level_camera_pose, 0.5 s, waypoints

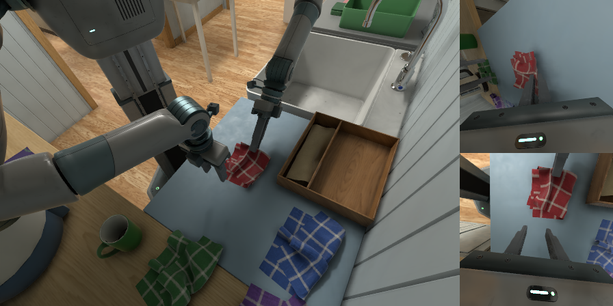R -106 580 355, 5 99 10, 83 1 -56, 50. L 17 636 480, -34 79 -51, 44 62 66, 9. Base. Camera 669, -9 81 59, 99 11 0
R473645339505599510583501444050 L504659370466579449544562566009 B500500500

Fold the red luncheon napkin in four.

R484648352511598517583501444054 L504659370466579449544562566005
